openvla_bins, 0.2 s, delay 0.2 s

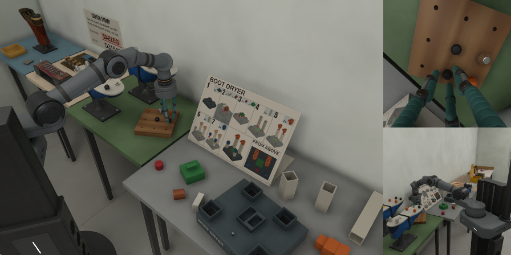R -111 -50 1520, 4 77 64, -76 -39 52, 35. Base. Camera 992, -4 -76 -65

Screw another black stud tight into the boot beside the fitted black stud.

128 129 129 128 128 128 37 128 128 128
